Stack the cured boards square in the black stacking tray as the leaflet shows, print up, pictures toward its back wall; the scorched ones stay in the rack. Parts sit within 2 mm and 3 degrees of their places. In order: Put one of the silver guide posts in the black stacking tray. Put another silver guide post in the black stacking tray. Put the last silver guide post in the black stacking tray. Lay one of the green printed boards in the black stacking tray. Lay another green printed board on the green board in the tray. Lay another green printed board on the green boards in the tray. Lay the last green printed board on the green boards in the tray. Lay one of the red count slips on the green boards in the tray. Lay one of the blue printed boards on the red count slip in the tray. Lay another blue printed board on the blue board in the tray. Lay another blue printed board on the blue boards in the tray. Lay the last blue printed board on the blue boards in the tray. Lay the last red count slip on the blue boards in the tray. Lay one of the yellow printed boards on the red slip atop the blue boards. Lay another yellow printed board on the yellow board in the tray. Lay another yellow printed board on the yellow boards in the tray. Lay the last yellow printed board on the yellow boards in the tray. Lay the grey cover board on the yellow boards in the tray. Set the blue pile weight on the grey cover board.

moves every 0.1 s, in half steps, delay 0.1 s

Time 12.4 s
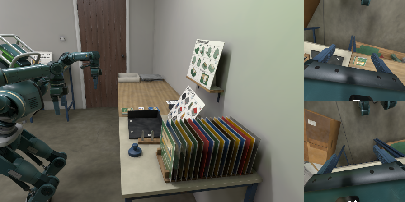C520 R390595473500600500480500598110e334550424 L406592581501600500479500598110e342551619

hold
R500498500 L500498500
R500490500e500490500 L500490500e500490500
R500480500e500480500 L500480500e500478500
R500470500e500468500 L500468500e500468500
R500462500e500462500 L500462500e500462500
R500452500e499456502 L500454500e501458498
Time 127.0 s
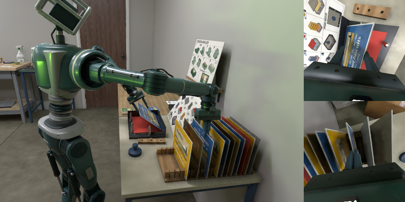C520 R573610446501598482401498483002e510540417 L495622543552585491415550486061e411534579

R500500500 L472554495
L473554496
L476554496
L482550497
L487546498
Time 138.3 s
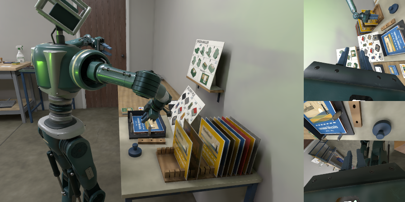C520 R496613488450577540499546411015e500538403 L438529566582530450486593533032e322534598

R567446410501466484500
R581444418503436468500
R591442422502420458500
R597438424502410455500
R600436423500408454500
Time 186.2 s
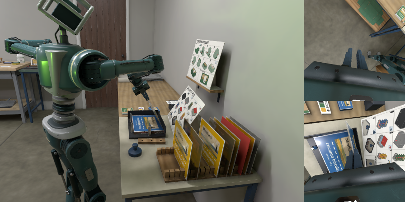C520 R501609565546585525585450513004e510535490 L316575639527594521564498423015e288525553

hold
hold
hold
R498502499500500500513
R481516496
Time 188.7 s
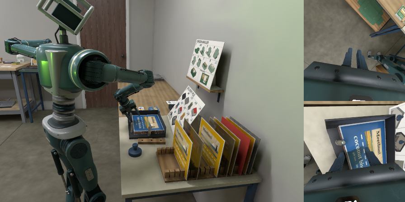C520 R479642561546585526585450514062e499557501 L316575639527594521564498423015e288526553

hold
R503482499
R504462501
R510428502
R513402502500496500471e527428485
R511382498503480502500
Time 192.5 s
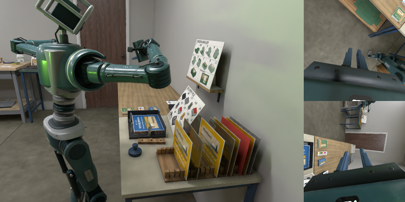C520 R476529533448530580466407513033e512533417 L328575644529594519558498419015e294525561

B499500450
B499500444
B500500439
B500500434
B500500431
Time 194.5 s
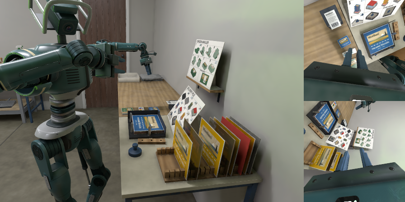C520 R476529432547530583496407536033e389533347 L506575615530594483454498411015e417525607

B500500425
B500500429
B500500433
B500500437
B500500442
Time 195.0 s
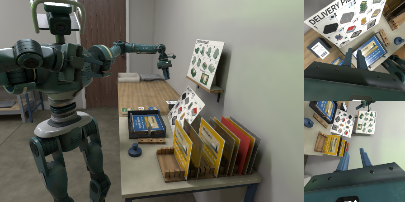C520 R460529411568530567506407536033e353533353 L537575580524594476432498426015e449525596

B499500448
B499500454
B500500459
B500500466
B500500472
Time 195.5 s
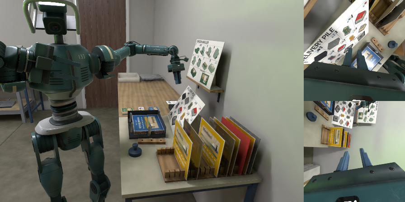C520 R445529400579530554512407534033e330533362 L552575552519594472420498440015e469525584

B500500479
B500500485
B500500492
B500500494
B501503485
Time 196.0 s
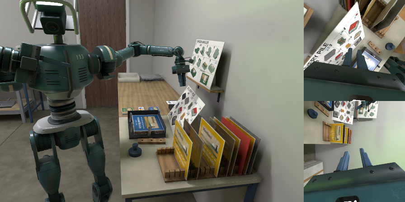C520 R439529397582530548514407533033e322533367 L557575540517594470416498446015e476525578

B503508469
B505512452
B506515440
B506516432
B507517428
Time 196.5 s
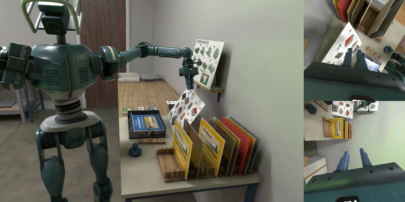C520 R433529393588530537519407531033e312533378 L568575520513594468410498457015e492525568

B507517428
B506516434
B505514443
B504510456
B503506472
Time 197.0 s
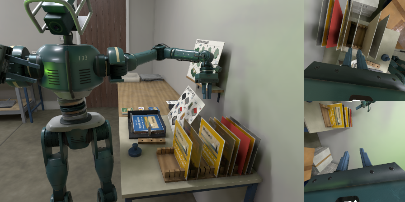C520 R419529388594530515525407526033e298533403 L580575479505594466402498480015e518525543

hold
hold
hold
hold
hold
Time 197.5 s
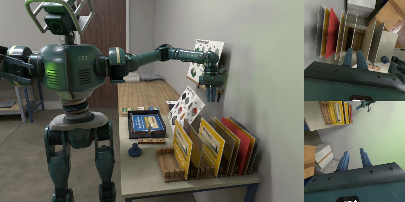C520 R416529387595530511527407524033e296533408 L581575470504594466401498485015e523525538

L504502501
L527510504
L556522507500498500500
L588536510
L607544514500496500500
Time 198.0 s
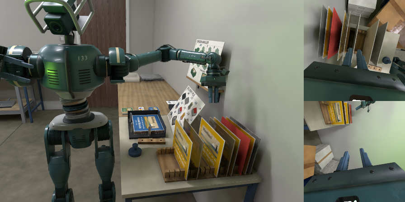C520 R416529387595530511527407524033e296533408 L587577471504594466401498484015e525526535

L607546514
L600548513501496498500
L574556510
L540568506
L515552503
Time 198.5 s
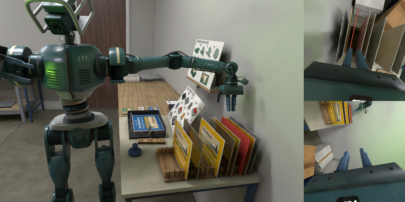C520 R416529387595530510527407524033e296533408 L612590474504594466402497482015e538533515

L503524502
hold
hold
hold
hold
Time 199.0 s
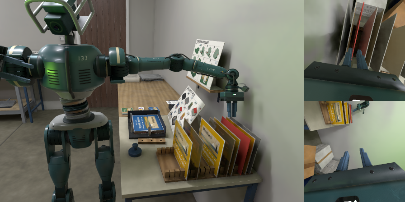C520 R416529387595530510527407524033e296533408 L613596474505594466402498482015e539535512

hold
L499500502
hold
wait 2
L497526501e502508501
L494550501e504512498
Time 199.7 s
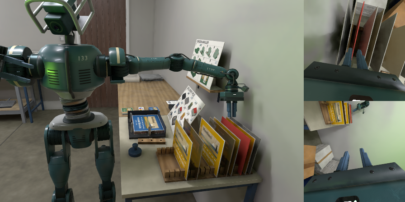C520 R416529387595530511527407524033e296533408 L613597475505594466402498482015e539535513

L496558499500502500500e506512492
L499546502
L500532500
L500520500
L500510500
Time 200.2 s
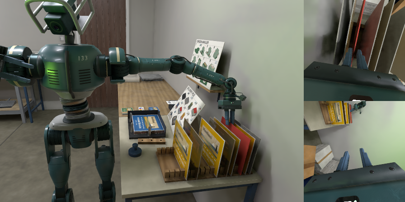C520 R416529387595530511527407524033e296533408 L613609475504594466402498482015e540537511

hold
hold
L500500500500500500485
hold
hold
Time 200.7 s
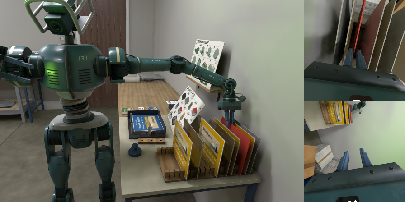C520 R416529387595530511527407524033e296533408 L613609475505594466402498482007e540538510

hold
hold
hold
L500484500
L501462498
L502432497497500501500
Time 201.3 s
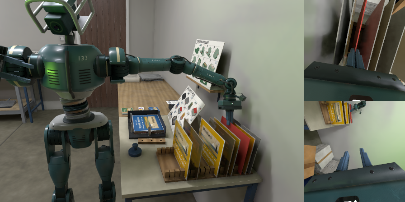C520 R416529387595530511527407524033e296533408 L613607475504594466402498482002e540537511

L505408493491500499500
L507386486481498496500
L510372478469498493500
L512364469457498492500
L512364462451498490500e494504515
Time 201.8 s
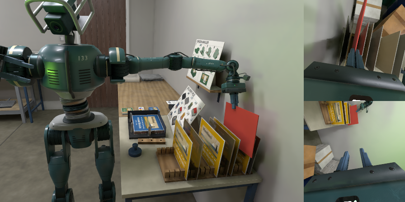C520 R416529387595530511527407524033e296533408 L614580471508587452402499482002e538534516

L512364458446498490500
L507370454447500492500
L474404450461504504500
L436444441477510518500
L404476438489516529500
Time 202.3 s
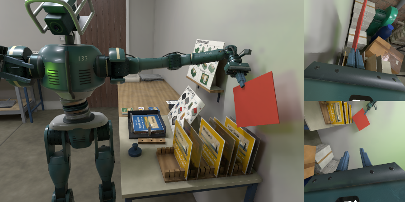C520 R416529387595530511527407524033e296533408 L612550460509561421402494484002e537535518

L385496435497520537500
L376504436502520540500e492508519
L373506434502522543500
L375504435500522542500
L375504435503522541500
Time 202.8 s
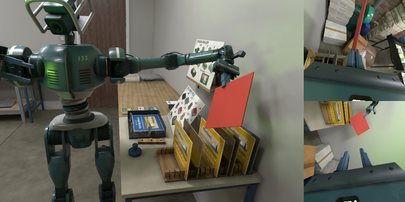C520 R416529387595530511527407524033e296533408 L583549443476557422408462501002e534536524

L374502437503522541500
L375502435500522542500
L376502436500522542500
L378500437502522540500
L376500436503522541500e517512473
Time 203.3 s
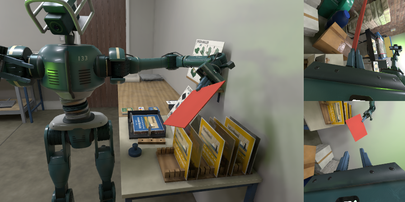C520 R416529387595530511527407524033e296533408 L551549426443544430429432516002e535535522

L376500436503520541500
L378498437502520540500
L381498440502520540500
L382498438503522541500
L382498438503522541500
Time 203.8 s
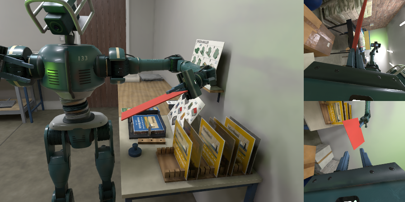C520 R416529387595530510527407524033e296533408 L519548410420520444461412525002e539537513

L382498438503520541500
L384496439502520540500
L384496439502520540500
L387496439502520540500
L391498439503520538500e497526388
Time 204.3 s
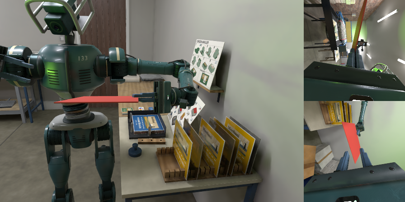C520 R416529387595530510527407524033e296533408 L489547394408489461500404527002e544540492

L399498445502518536500e489524390
L423498456502512526500e484526414
L449498472500508517500e487520445
L479500488e493512475
hold
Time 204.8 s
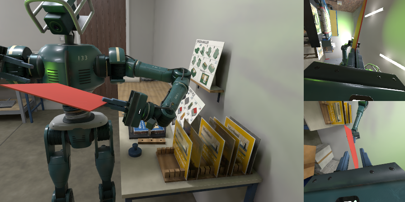C520 R416529387595530510527407524033e296533408 L469547383409467473526407524002e541547468

hold
L500500500
B500500501
B499498509
B498494523
B497490540
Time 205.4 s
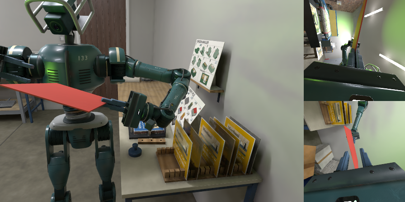C520 R416529387595530511526407524033e296533407 L469547383410467472526407524002e541547468

L499498502501500503500 B497486554
B496484565
L500500500 B495482571
B495482573
B496482570
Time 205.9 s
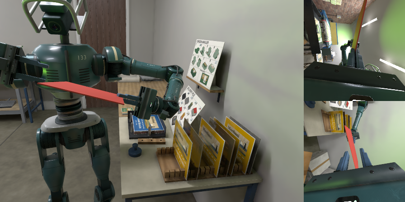C520 R428529390591530530521407529033e307533386 L481547397417467455522407529002e534547494

B496484564
B497487552
B497491538
B499495522
B499498509
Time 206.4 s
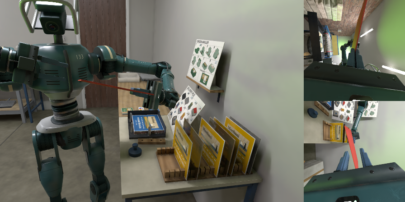C520 R439529396582530548515407533033e321533367 L489547414429467438515407533002e521547520

B500500505
B500500510
B500500518
B500500526
B500500532
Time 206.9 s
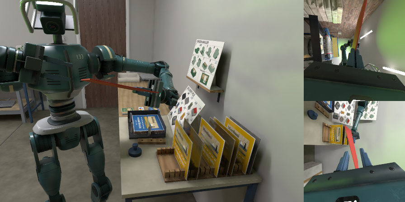C520 R442529398580530551513407534033e326533364 L492547418431467435514407533002e519547525

B501500538
B501500544
B500500550
B500500555
B500500560
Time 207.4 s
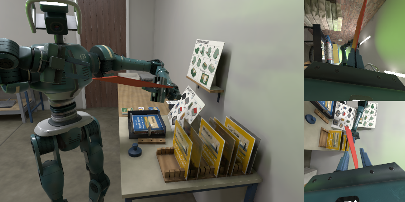C520 R454529406572530562508407535033e344533355 L500547432441467426509407535002e511547543

B501500565
B501501570
B501501574
B500500576
B500500580
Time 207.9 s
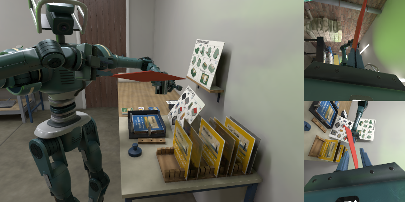C520 R470529423555530578500407536033e375533347 L509547460461467414500407536002e494547570

B500500583
B501501585
B501500587
B501500588
B500500589
